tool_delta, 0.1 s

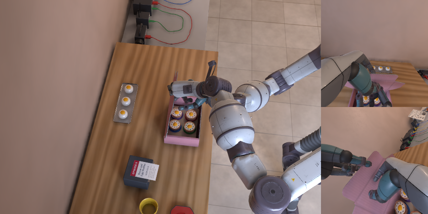R 73 1367 932, -91 18 -37, -38 0 93, 19, tips 22 30 153, 23 85 155, 9 54 93. L 72 1288 956, -8 82 57, 99 0 14, 20, tips 21 -30 153, 23 -86 155, 9 -54 93. Base. Camera 1582, -1 83 55, 100 1 0

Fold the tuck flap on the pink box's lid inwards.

R500500500500500500501t500500500m500500500 L493518501501502498499t500500500i500501500m499500500 B500500500
